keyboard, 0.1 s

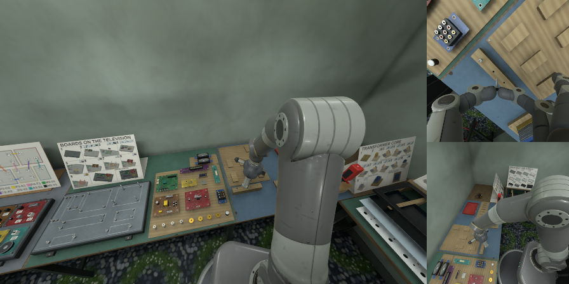R 203 724 444, 0 100 0, 56 0 83, 1, tips 0 -15 158, 30 109 168, 0 10 160, -30 109 168. Base. Camera 824, 0 68 73, 100 0 0

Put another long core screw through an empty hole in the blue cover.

> d13 r5 w2 x1
